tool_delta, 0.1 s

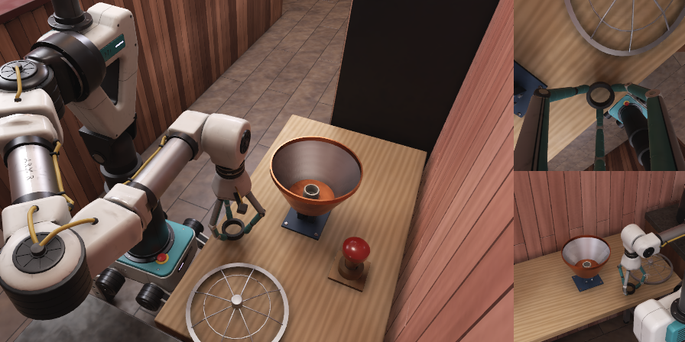R -52 758 554, 0 100 0, -98 0 20, 49, tips 0 -28 198, 27 17 199, -27 17 200. Camera 793, 0 71 70, 100 0 0

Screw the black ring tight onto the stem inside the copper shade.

R501505435500500490485t500525492i466478487m535478486
